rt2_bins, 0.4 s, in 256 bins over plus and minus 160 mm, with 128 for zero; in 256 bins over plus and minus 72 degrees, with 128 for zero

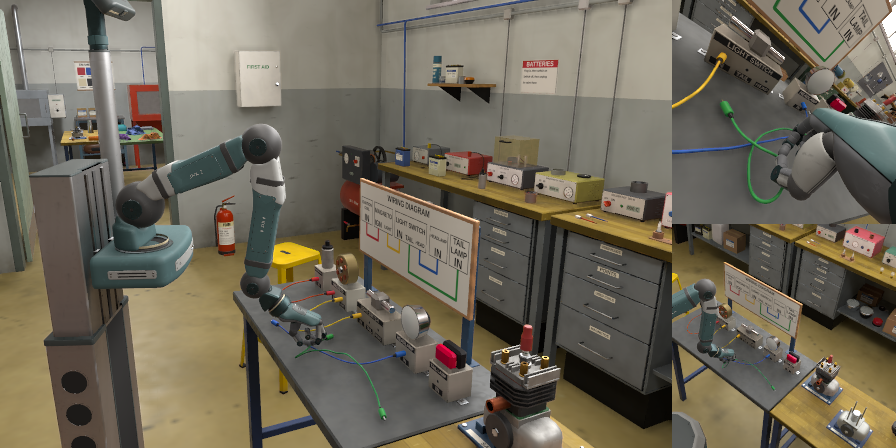R 480 -20 816, 15 2 -99, 98 -14 14, 0, tips 18 37 107, 20 49 108, 7 45 63. Base. Camera 479 -1338 1521, 5 96 -27, 100 -5 0

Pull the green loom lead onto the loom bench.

0 117 125 106 130 133 125 255 128 128 128 128 128 128 128 128 128 128 128 128
